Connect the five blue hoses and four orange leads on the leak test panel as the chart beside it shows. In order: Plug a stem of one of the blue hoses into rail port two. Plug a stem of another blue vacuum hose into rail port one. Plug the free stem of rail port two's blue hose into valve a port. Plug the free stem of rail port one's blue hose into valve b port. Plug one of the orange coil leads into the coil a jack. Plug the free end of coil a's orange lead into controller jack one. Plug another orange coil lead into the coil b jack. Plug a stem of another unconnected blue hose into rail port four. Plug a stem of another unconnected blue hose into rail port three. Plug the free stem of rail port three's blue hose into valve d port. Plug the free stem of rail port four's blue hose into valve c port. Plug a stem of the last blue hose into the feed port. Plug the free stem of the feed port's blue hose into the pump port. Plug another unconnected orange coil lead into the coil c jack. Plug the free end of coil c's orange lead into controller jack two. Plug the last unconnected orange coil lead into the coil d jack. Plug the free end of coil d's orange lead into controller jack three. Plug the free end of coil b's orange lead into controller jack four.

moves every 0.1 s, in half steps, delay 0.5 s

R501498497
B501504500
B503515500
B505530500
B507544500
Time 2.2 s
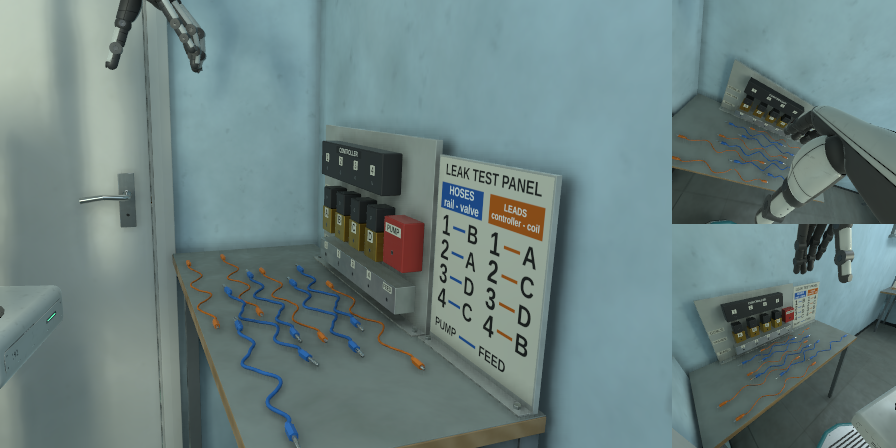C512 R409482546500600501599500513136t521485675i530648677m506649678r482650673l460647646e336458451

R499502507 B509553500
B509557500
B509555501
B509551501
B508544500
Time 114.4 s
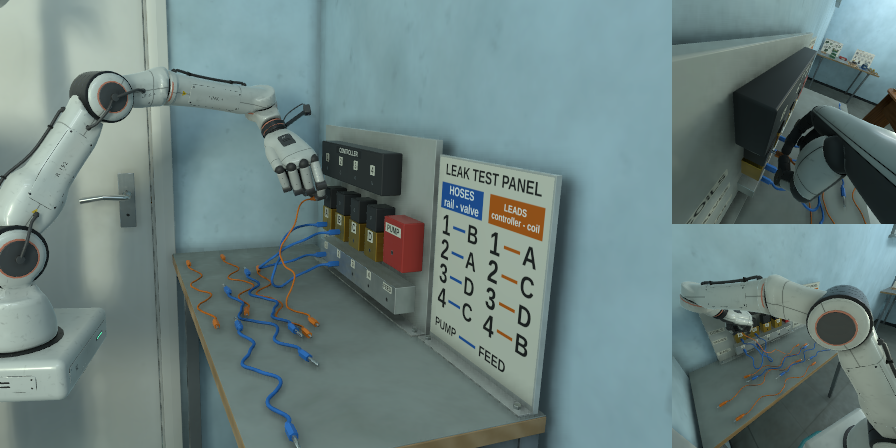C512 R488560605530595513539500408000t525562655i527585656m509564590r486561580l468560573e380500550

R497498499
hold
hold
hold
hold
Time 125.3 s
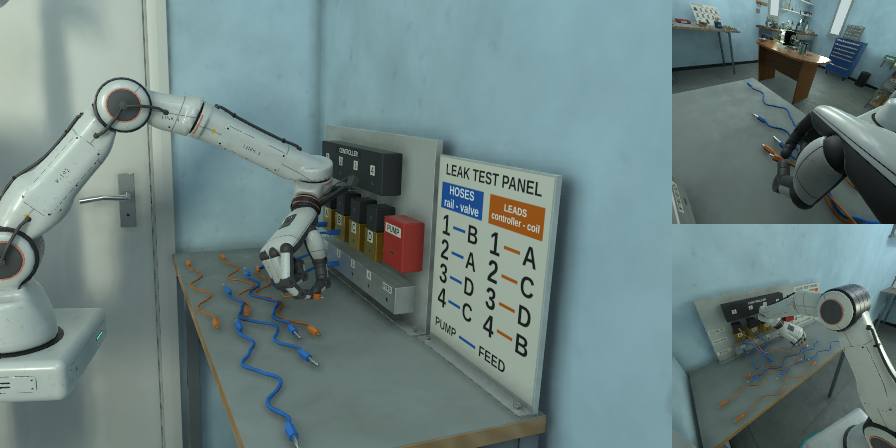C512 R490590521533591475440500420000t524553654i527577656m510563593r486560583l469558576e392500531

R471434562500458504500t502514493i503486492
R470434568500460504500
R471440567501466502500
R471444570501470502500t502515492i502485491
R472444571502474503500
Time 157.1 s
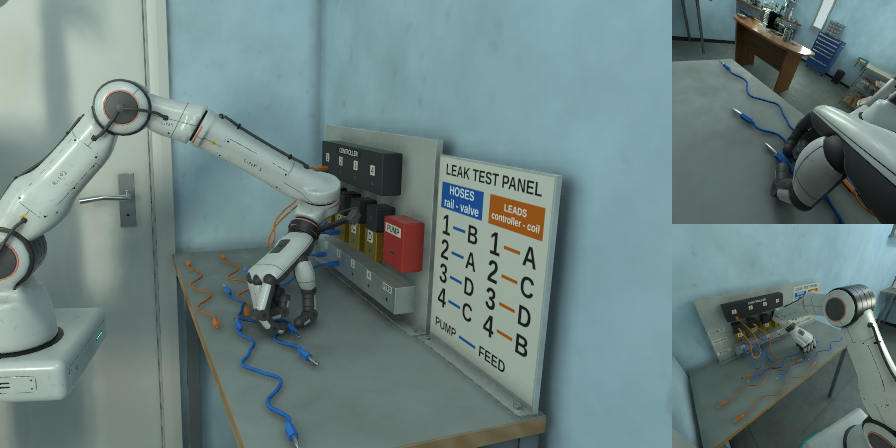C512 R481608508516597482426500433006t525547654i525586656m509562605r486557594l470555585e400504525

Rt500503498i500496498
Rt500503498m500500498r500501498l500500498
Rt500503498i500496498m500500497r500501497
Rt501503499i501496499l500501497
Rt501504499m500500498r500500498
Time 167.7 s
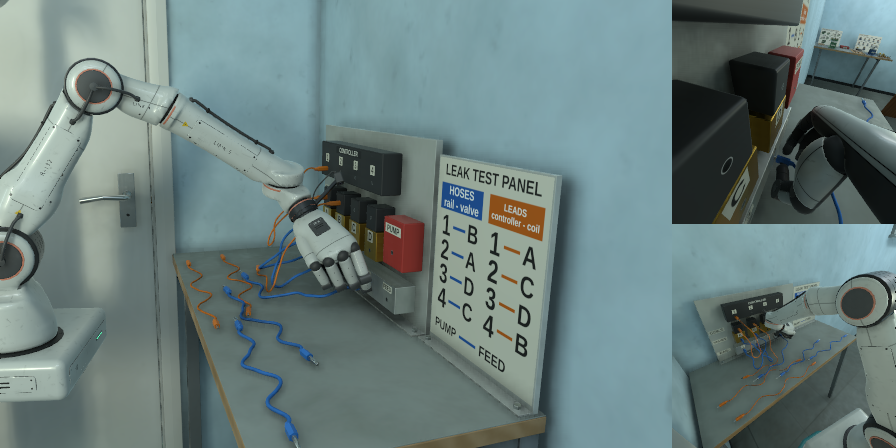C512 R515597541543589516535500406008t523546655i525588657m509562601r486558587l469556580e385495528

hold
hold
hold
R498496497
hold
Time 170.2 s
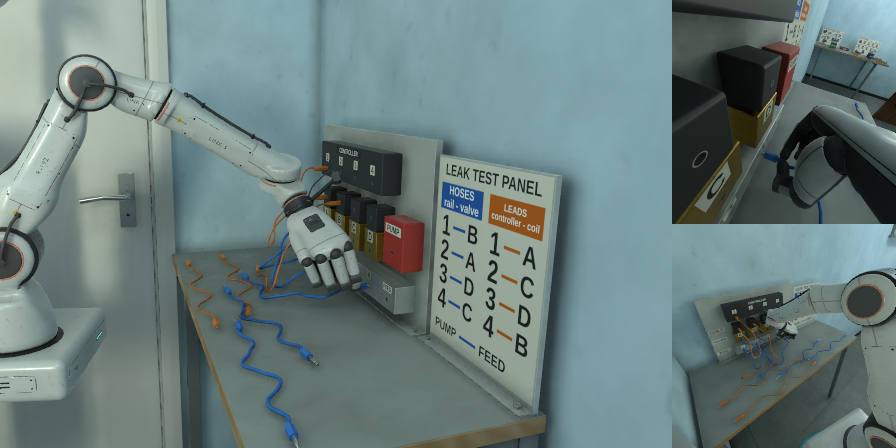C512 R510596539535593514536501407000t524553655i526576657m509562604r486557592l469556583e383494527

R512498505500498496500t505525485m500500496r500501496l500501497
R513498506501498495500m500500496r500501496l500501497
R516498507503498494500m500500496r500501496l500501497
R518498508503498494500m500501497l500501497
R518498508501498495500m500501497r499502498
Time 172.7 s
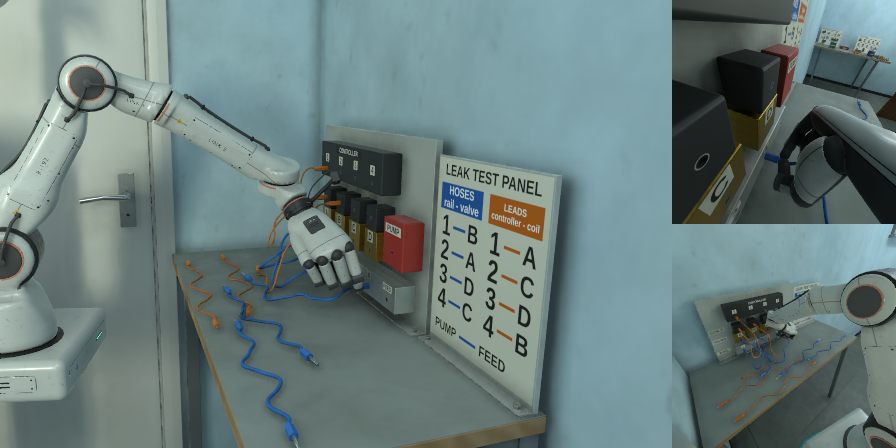C512 R511596539539591515535501406000t524555655i528576657m509564591r486560581l469559573e383494527

Rt500501500
Rr500499502
hold
hold
R485480495
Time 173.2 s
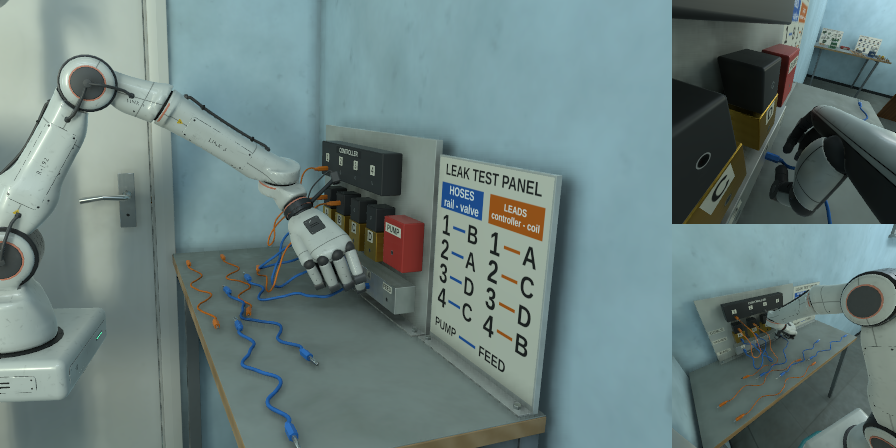C512 R512596539539591516536501407012t525542654i525591656m509560603r486558591l470556584e383494527

R471462489499500498500
R450448480
R433452476498496501500t500502500i500498500
R423462482499480503500t500504499i501495498m500500499r500500499l501500499
R416476490499464505500t500501500i500498500m500500501r499500500l501500500
R418486498497454506500t500505498i501494498m500500499r500500499l500500499
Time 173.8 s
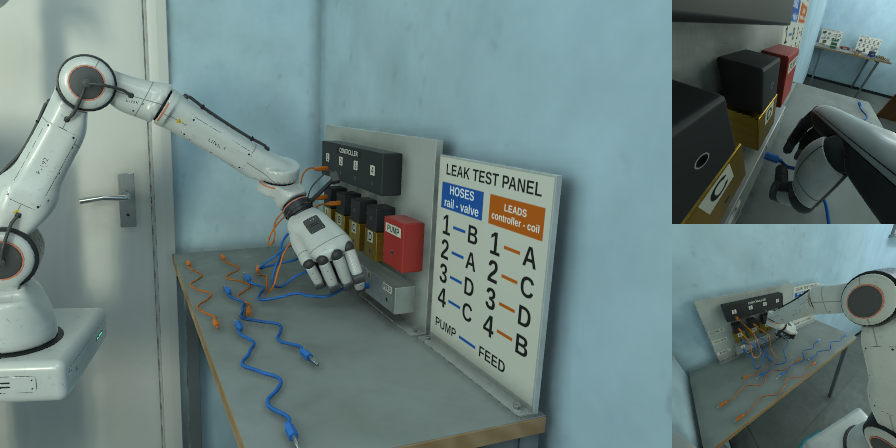C512 R510594539540591516536500407012t525543654i524591657m509561605r486557594l469555585e379492525

R421492503497450506500t500499501i500501501m500501501r500500501l500500501
R430496506497450506500
R434500510497450506500
R443500509498454504500
R450502510498458504500
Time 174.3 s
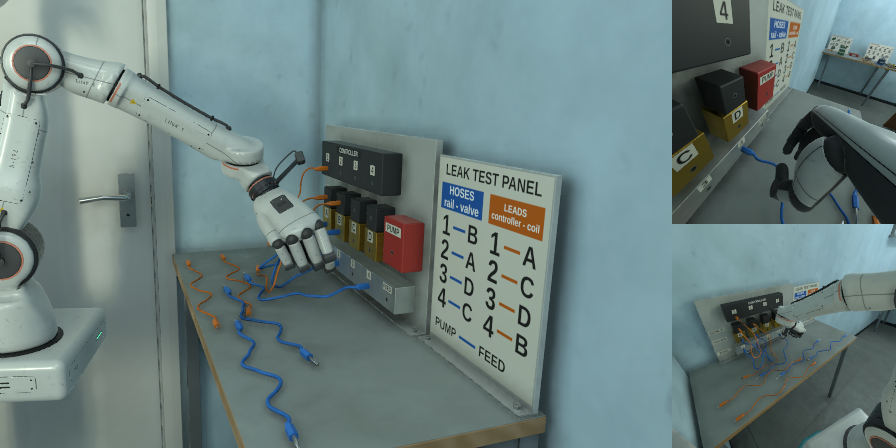C512 R490584535535591521553499415008t525546654i525588656m509561605r486557593l470555584e355485516

R457502509498462504500
R458502508498464504500
R463500507498466504500
R462500510499466503500
R462500510498466501500
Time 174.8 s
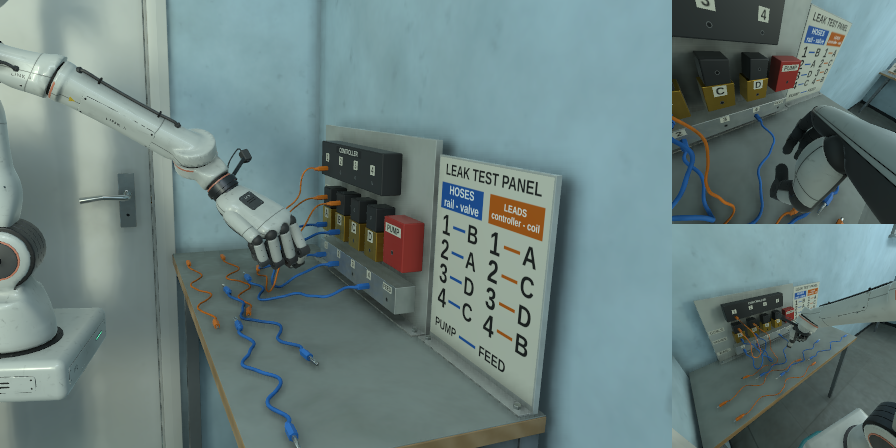C512 R472584538520593530585499447009t525545655i525589657m509562605r486557594l470555585e335485510

R462502510497466502500
R459502512497464502500
R456502516499462503500
R458502524498458501500
R458504535497452502500
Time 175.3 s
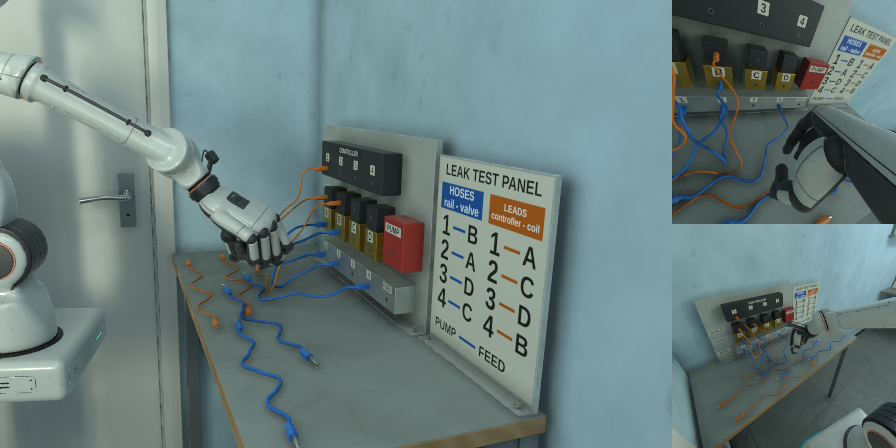C512 R460585541508595531597499477009t525545655i525589657m509562605r486557594l470555585e327486510

R458510543497450502500
R459516546498450501500
R470530540498458501500
R483546530500470500500
R493548520501484502500
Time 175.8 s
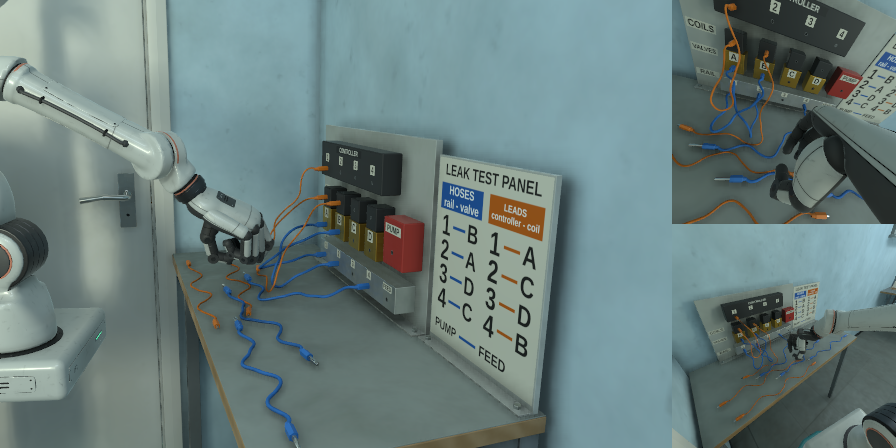C512 R448586545497596527599499514009t525545655i525589657m509562605r486557594l470555585e322487511

R500540509
R501522502
R500508500
R500500500
hold
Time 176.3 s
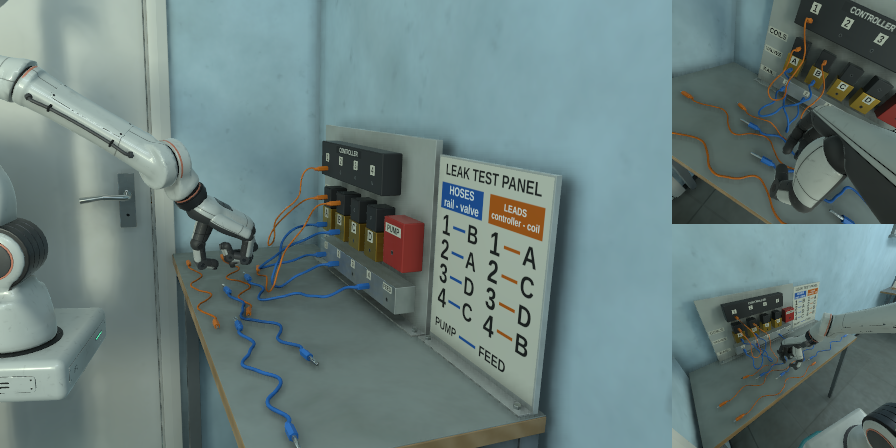C512 R440594555489597520588500548009t525545655i525589657m509562605r486557594l470555585e330485511

hold
hold
hold
R500500500
hold
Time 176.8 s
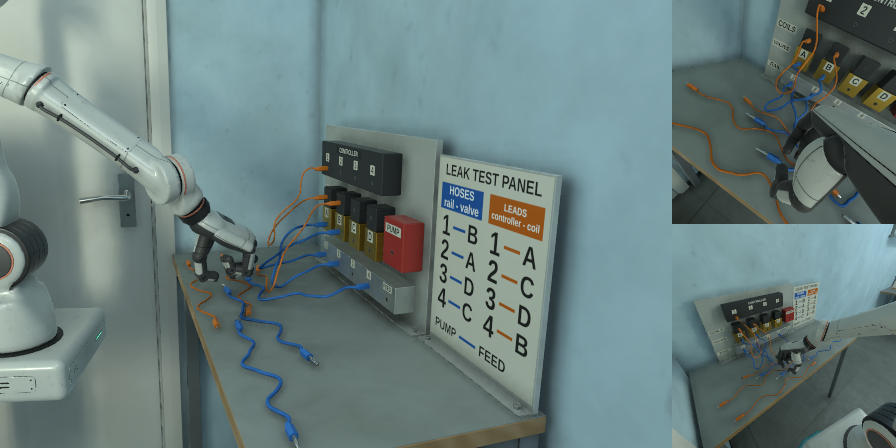C512 R440598556488597521587500549009t525545655i525589657m509562605r486557594l470555585e333485511

R500500500
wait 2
R502512508502506499500
R503526517502510499500
R502536520500510500500
R503534514500508500500
R502526508
R499516503
R498506501
hold
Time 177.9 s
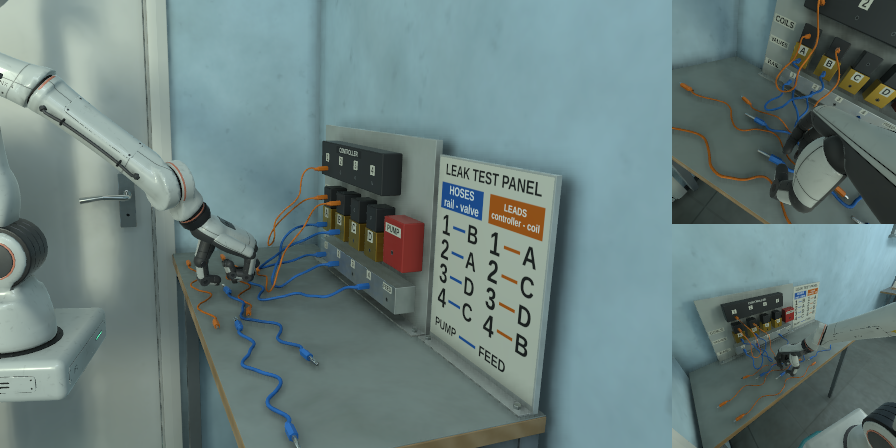C512 R441603559489597522590500544009t525545655i525589657m509562605r486557594l470555585e336485511

hold
Rt500503500i500497500
Rt500505500i500495500
Rt500505500i501495500
Ri501494500
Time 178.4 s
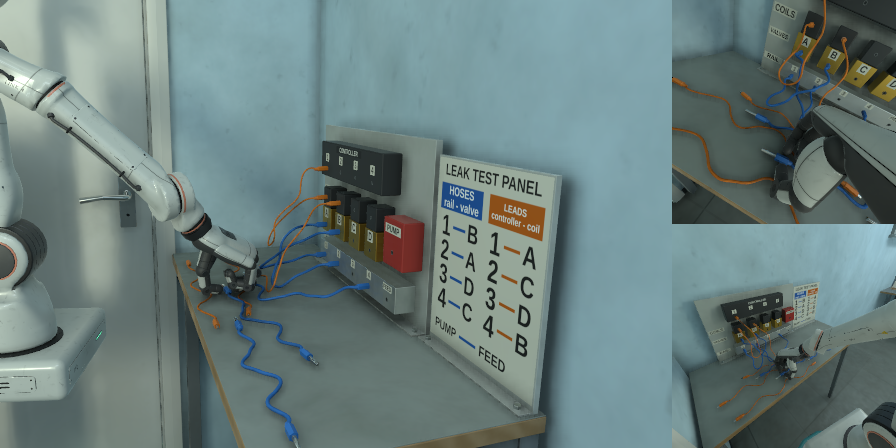C512 R441608560490597522590500543009t525545655i525589657m509562605r486557594l470555585e339484512

Rt500502500i501495500
Rt500502500i500495500
Rt500503500i500494500
Rt500504500i500498500
Rt500503498i500496497m500500499r500500498l500500498
Rt500505498i501494497m500500497r500500497
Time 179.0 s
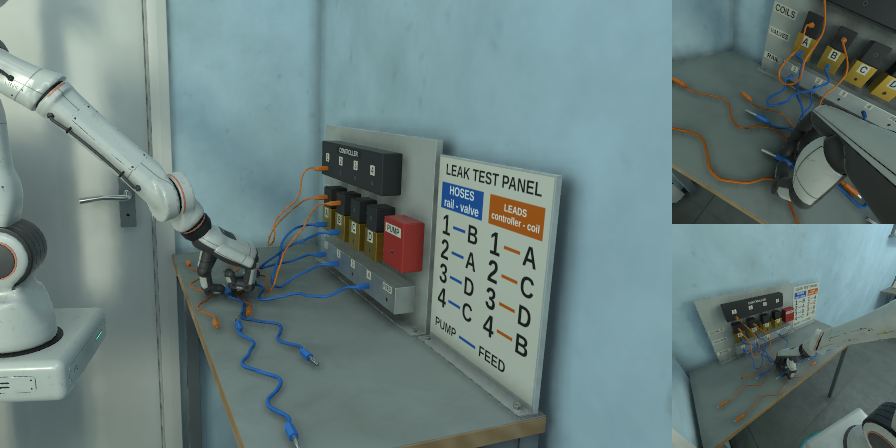C512 R441608560490597522590500543001t525550655i526582657m509562605r486557594l470555585e339484512

Rl501500497
Rt501505498m500500497r500501498
Rt501506497r500501498l501501498
Ri501494497m500500498
R499490498
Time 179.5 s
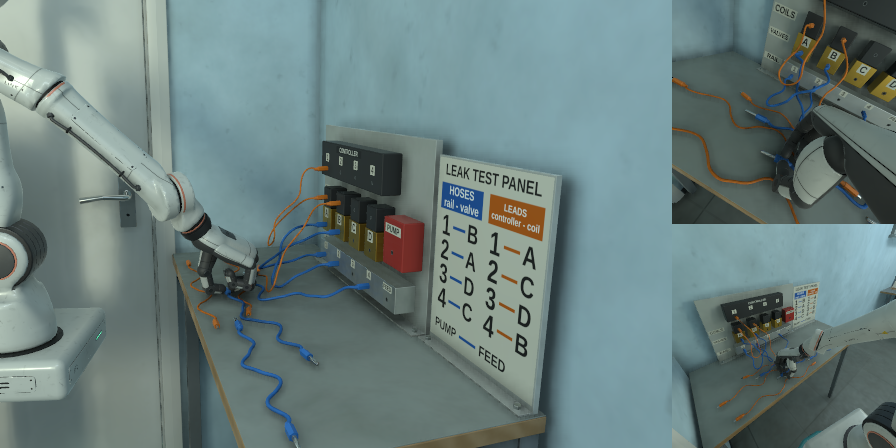C512 R441607560490597522590500543000t524552655i526578657m509562604r486557592l469555584e339484512

R499478498t500507496i501493496m500500498r500500498l500500499
R498458497
R497440495500504500500t501509496i502492496l500500499
R510424485500518500500
R524416477501532502500t501510495i502491495m500500499r499501499l500500499
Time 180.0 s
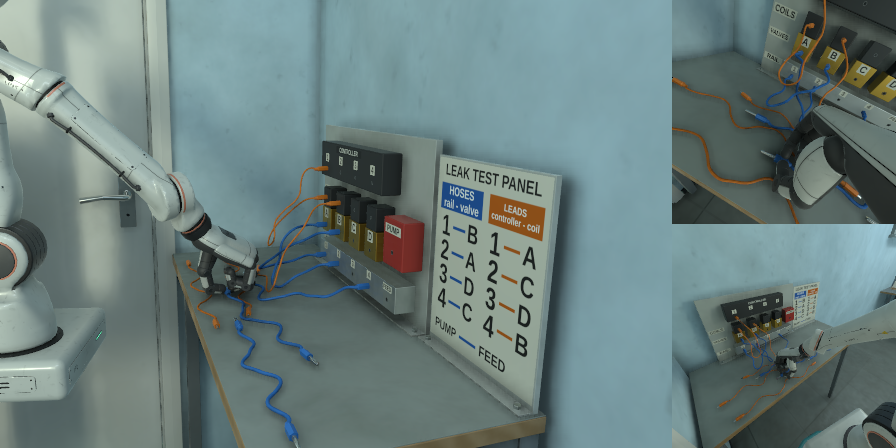C512 R441607560490597522590500543000t525552655i526578657m509562601r486558590l470556581e339484511

R535422473503540501500
R539436476503542501500t501511495i502489494m500500498
R542444481501542502500
R545448486500540500500
R545448490500540500500t501512494i501488493r500500498l501501499
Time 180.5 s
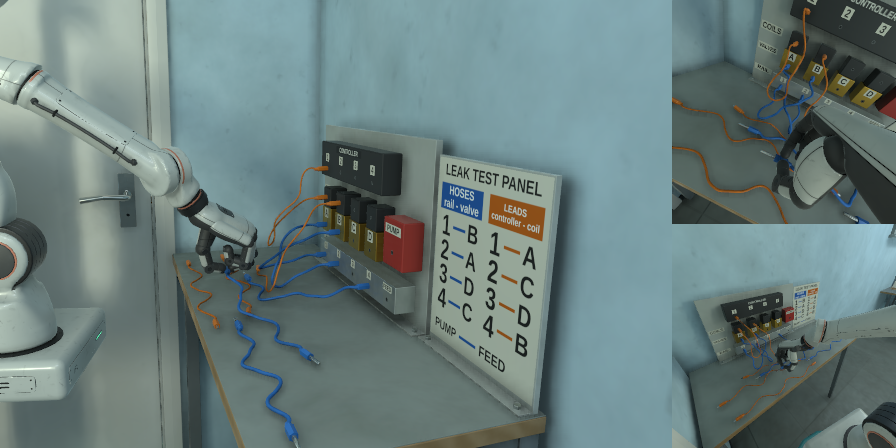C512 R443590558493597524595499530000t525552655i527578657m509562599r486558588l470556580e326486509

R546446492500542500500
R548446496501544497500t501514493i501487492m500500499l501500498
R553448500501546497500
R554456502502550499500t502515493i503486492m500500499
R557472502502554499500
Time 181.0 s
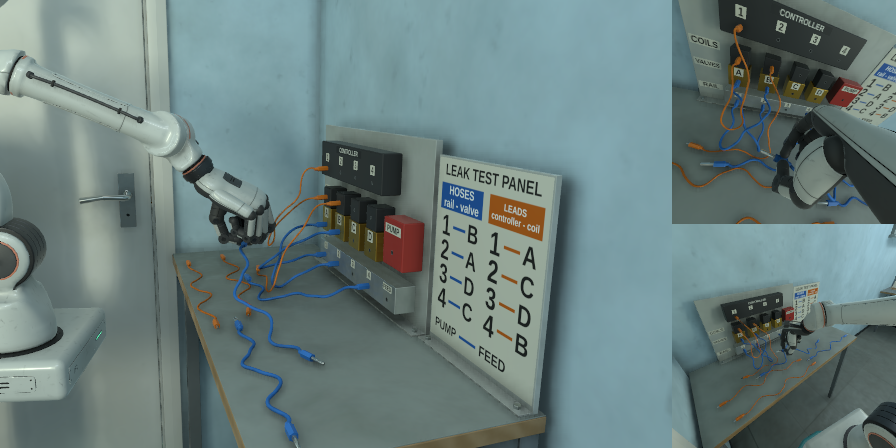C512 R455574553502596528600500492000t525552655i527578657m509562597r486558587l469557579e324487507

R555494503501556497500t502516492i503485491m500500499r500501499l500501499
R549520505500554496500i503484490
R541548504500554496500t502517491m500500499r500501499
R540570505501554497500
R542586509501552497500t503518490i504482489m500500499r500500499
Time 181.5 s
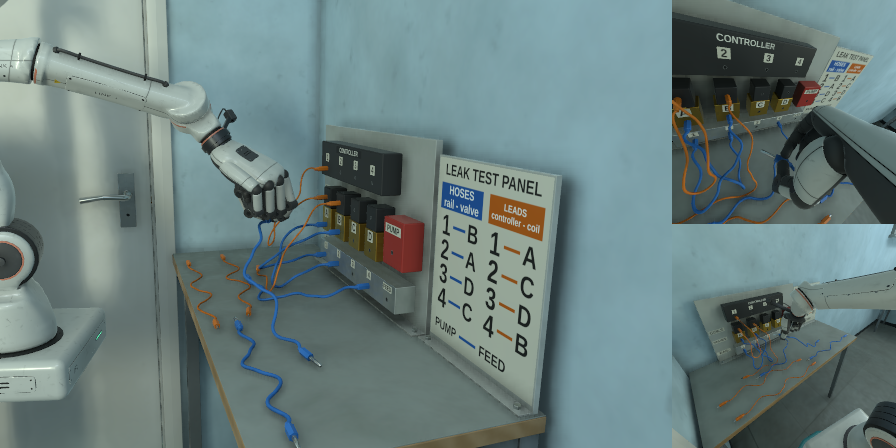C512 R469562553515595527586501449000t524553655i526578657m509562596r486558586l470557577e335485508

R547592510501546497500
R556586514501534497500
R559572519501520497500t502520489i504481488m500500499r500501499l501500499
R549560518501510497500t502521489i504480488
R535546512i505479487m500500498
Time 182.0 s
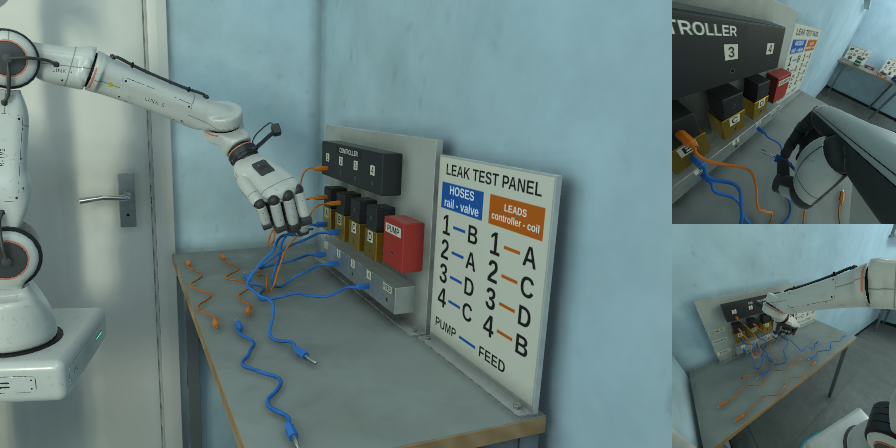C512 R481573553528594518554500416000t524553655i526578657m509562595r486559584l469558576e352485517

R522532506t503522488r499500499
R510516501i505478486l500501499
R502504499t503523487i505477485m500501499r500501499
Rt503521489i505479487m500501498r500501498l500501498
R497498499t502517491i503483490m500501497r500501497l500501497
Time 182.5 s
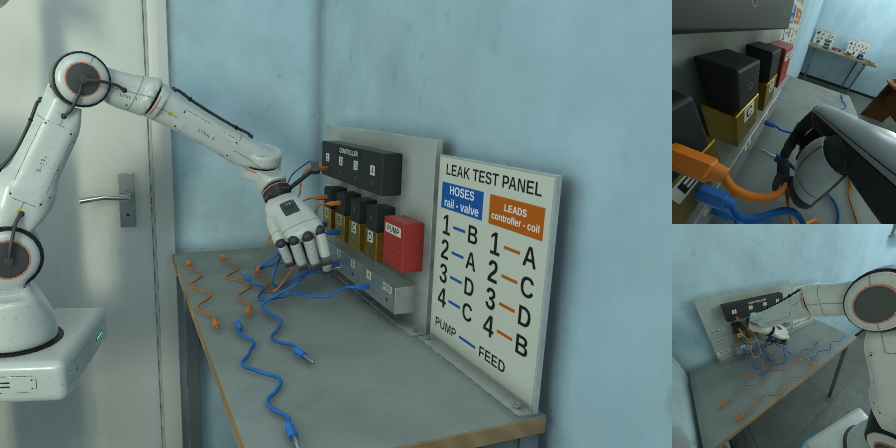C512 R497595558533594511533500406000t525553655i526578658m510562593r486560583l470558575e379493533

Rt502514493i503486492m500501497r500501497
Ri501485492
hold
hold
hold
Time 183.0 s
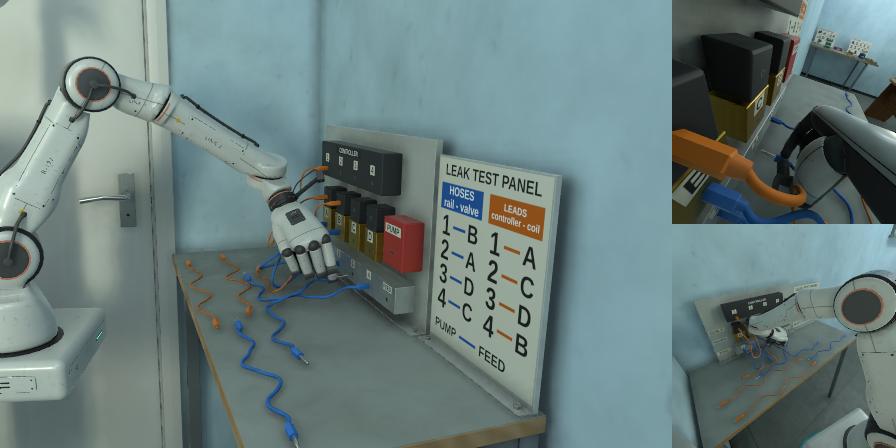C512 R498598558533594512533500406000t525553655i526578658m510563591r486560581l469559574e381494534

R499498498
R506496499500496500500
R514496501499494503500
R513496502499494503500
R510498501
R507498501
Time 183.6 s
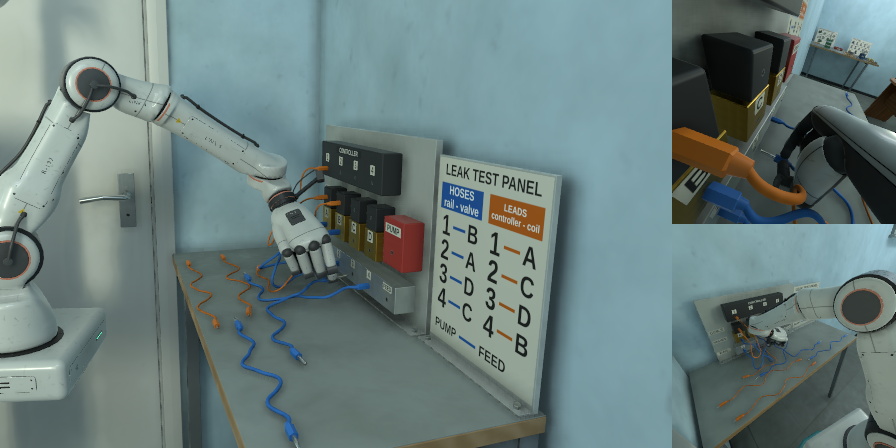C512 R498598558533594512533500406000t524553655i526578658m510564589r486561579l469560572e381494534

R506498503
R503498501
hold
hold
R499498498
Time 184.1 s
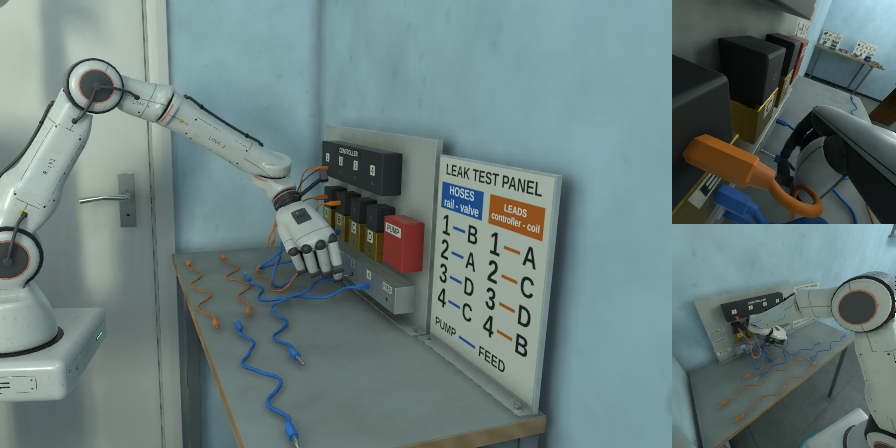C512 R501598559531594512537500407000t524553655i526578658m510564589r486561579l469560572e383495534

hold
R500496500501502497500
R504492502502502496500
R506492503502502496500
R505494501501502495500
R507494501503500494500t503516492i504484490
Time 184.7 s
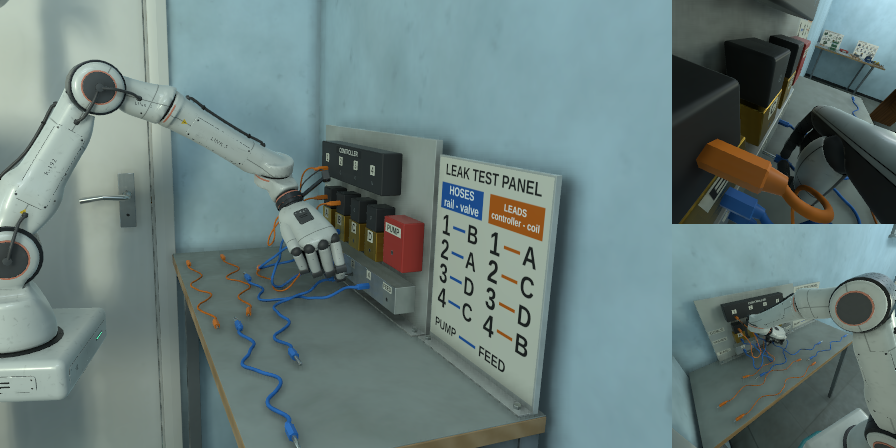C512 R502598559532594512537500407000t524553655i526578658m510564589r486561579l469560572e383496534

R511494503503500494500t504519490i504481488
R511494503501500495500t505522488i505478486
R512494505501500495500t505524486i505476484
R514492504503500494500t506527485i506474482
R516492504t507529482i507471479
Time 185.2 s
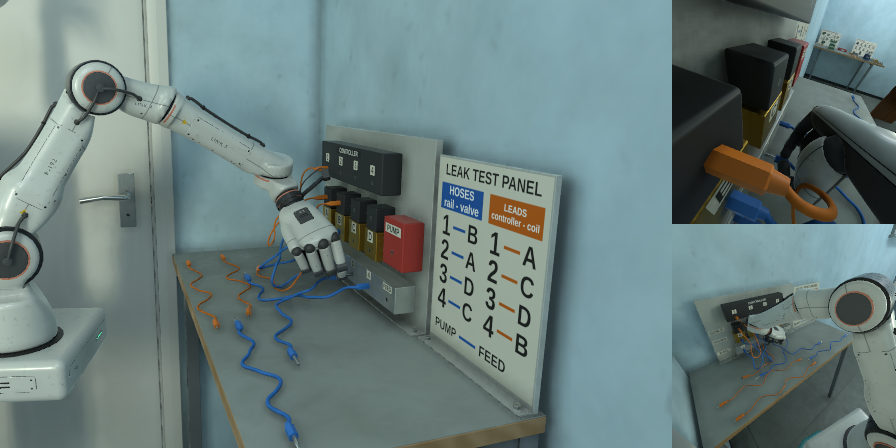C512 R503597560536592514536500407000t523553655i526578658m510564589r486561579l469560572e383496535

R516492504501500495500
R516492504503500494500
R519492505504498491500
R520492507
R499500498500500500500
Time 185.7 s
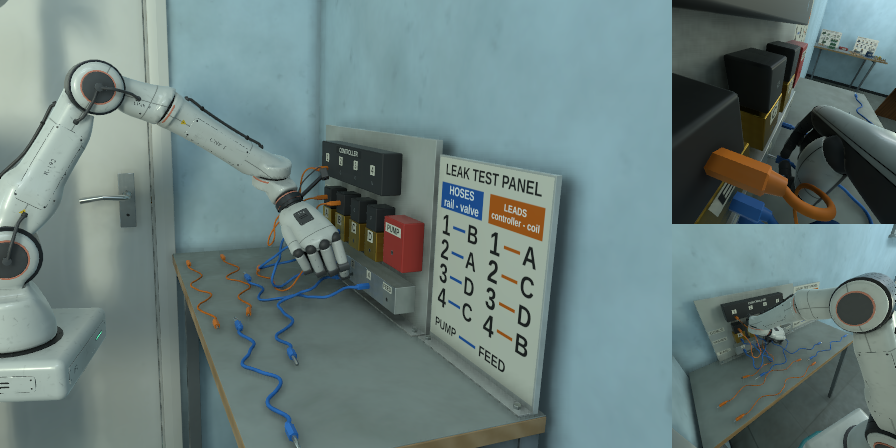C512 R505596561539591515536500407000t521554655i526578659m510564589r486561579l469560572e383496535

hold
hold
hold
hold
hold
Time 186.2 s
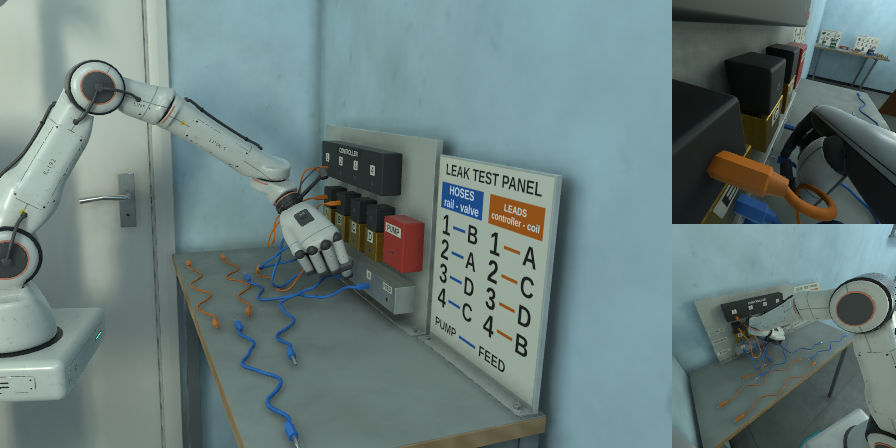C512 R506596561542589516535500406000t519554655i526578659m510564589r486561579l469560572e383496535

R502498499
R503496501
R505492501502498499500
R507488505
R510486506502498496500
R513486506502498492500
R517486509502496492500
R519486510
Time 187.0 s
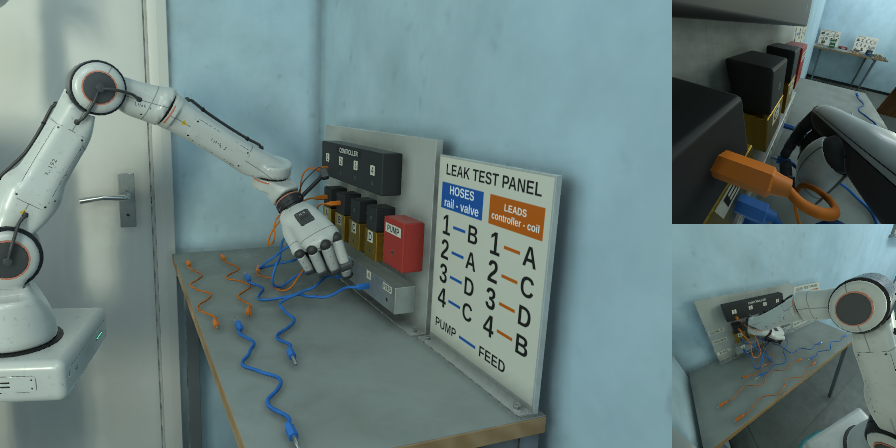C512 R506596561541590515535500406000t519554655i526578659m510564589r486561579l469560572e383496535

R518488508502498496500
hold
R507488505
hold
hold
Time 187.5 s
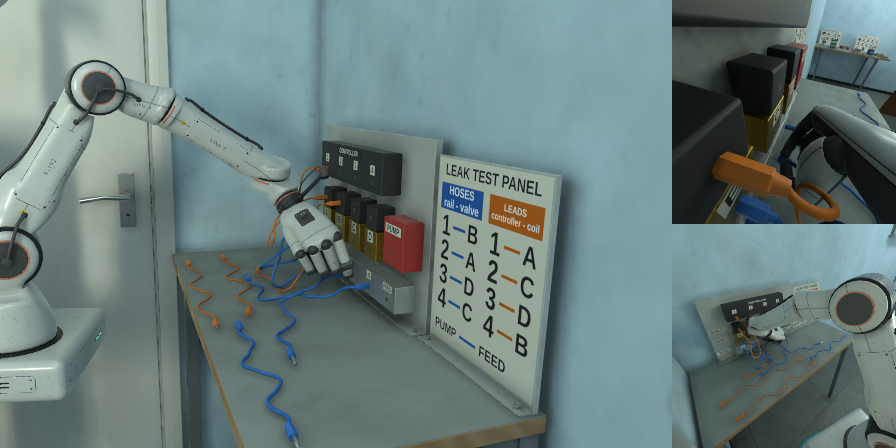C512 R507596562543589516536500407000t518554655i526578659m510564589r486561579l469560572e383496535

R504490502
R498494501499500498500t510529483
R496496500500500500500t509525486i506474481m500499502r499500501l501499502
Rt507512493i503488490m499499507r499500505
Rt506497499i500504496m499498508r500499508l502496508
Rt505492501i499509498m499499512r500498507l501498506
Rt504491501i499509499r500498505l500499505
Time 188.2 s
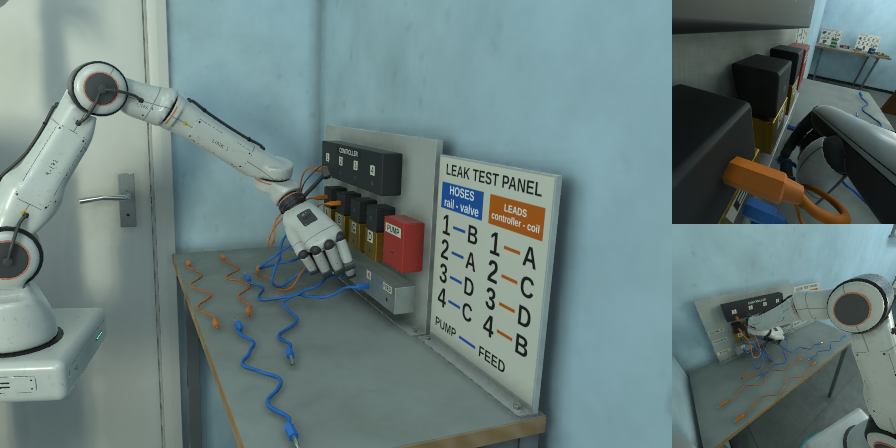C512 R508596562543589516535500406000t519554655i526578659m510564589r486561579l469560572e384496535

Ri499506500m500500507r500500503l500500502
Rt500498500i500501500r500500503l500500502
R498498497i500499500m500500502r500500503l501500502
R484498493497500506500l501500502
R464498486495498515500t500501500r500499502l501500502
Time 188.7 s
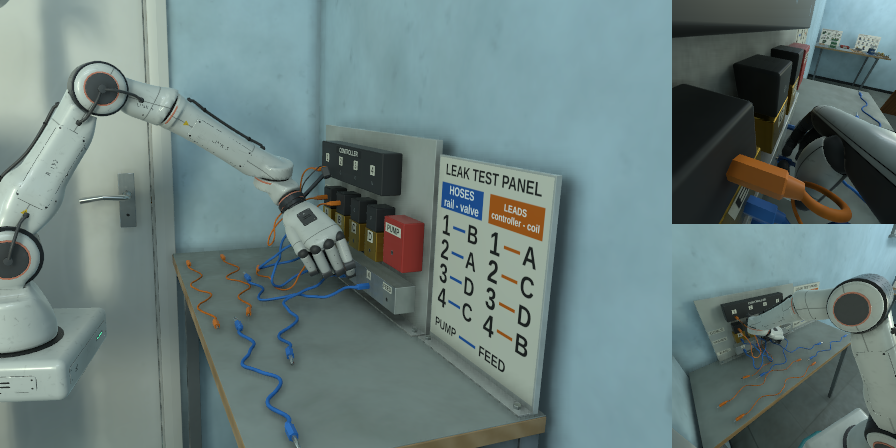C512 R508596563543589516535500406006t524547655i525587657m509562602r486559588l469556580e384496535

R463496487495498515500l500500502
Rr500499501l500499502
R496500498r500499501
hold
hold
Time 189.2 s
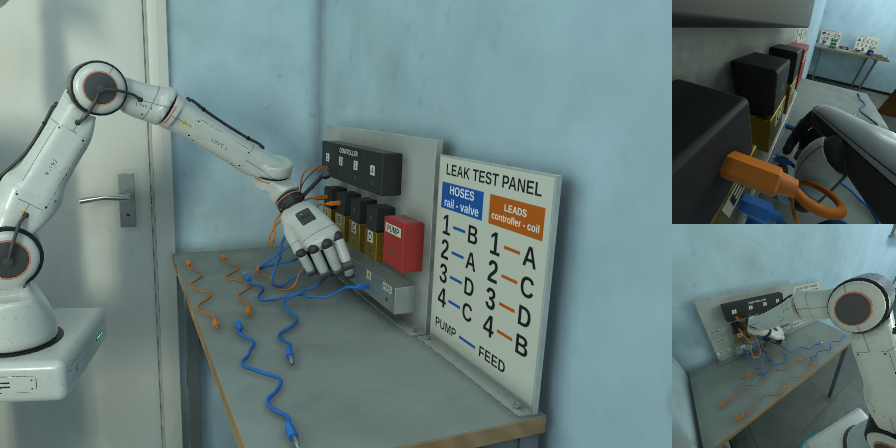C512 R504596561538591515536500407008t525545655i525588657m509562605r486559592l470556583e382495534

hold
hold
R496496498
hold
hold
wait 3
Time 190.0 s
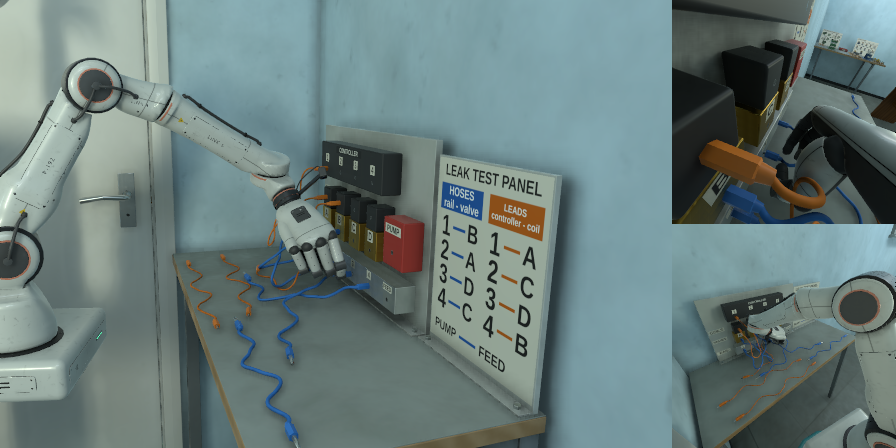C512 R502596560535593514536500407007t525546655i525588657m509562605r486557594l469555585e382495534

R499498498t499505500i500495500
hold
Rt500504500i501495500
Rt501503500i501495500
Ri500495500
Rt500503500i500495500
Rt500504500i501495500
Rt500504500i501494500
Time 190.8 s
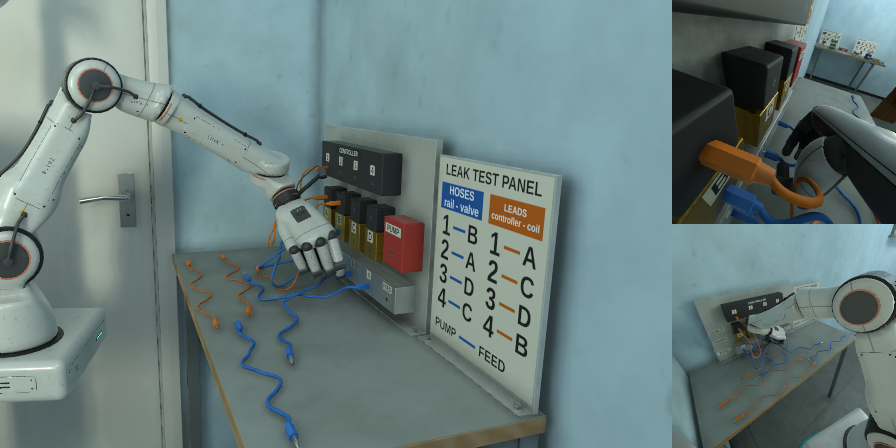C512 R501596560535593514536500407001t524551655i525584657m509562605r486557594l469555585e382495534

Rt500504499i500498499
Rt500506499i500499499
Rt500504497i500495497
Rt501511493i502487493m500500497r500500497l501501497
Rt503519488i504479487m500499495r500500496l501501496
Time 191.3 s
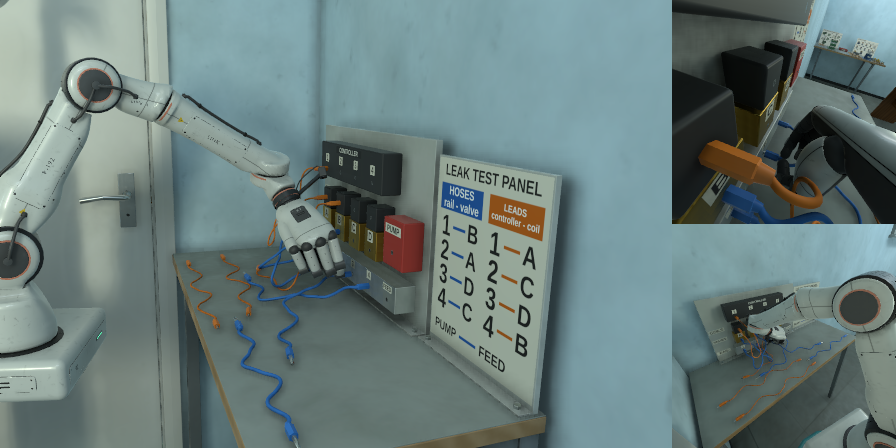C512 R501596560535593514536500407000t524554656i526578658m509562605r486557594l469555585e381495534

Rt504525484i506474483r500500496
R500498500t504525485m500500495r500500496l501501496
R504496502m500500495r500500496
R506496503m500500496r500501496l501501497
R509496504m500500496r500501496l500501497
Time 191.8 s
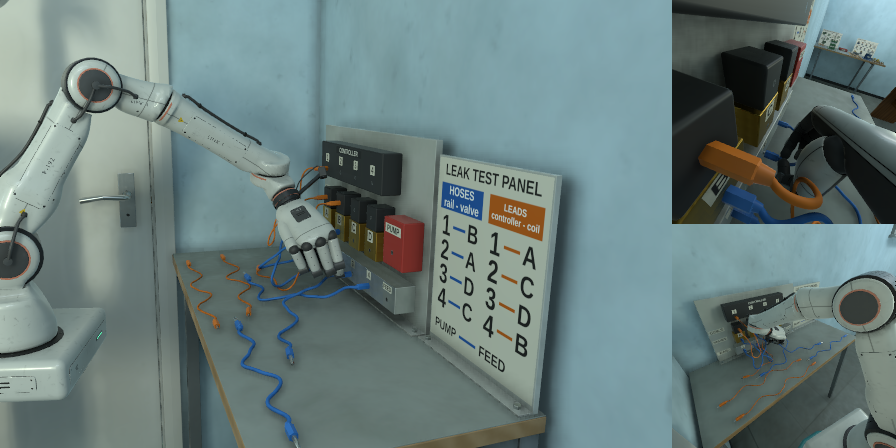C512 R502596560535593514536500407000t524555655i526577657m509562602r486557591l470556582e382495534

R509498504502498496500t505525485m500500496r500501496l500501497
R513498506503498494500m500500496r500501496l500501497
R516496507503498494500m500501496r500501497l500501497
R517496509501496495500r499501497
R514498508500496496500m500502498r499502498l500501498
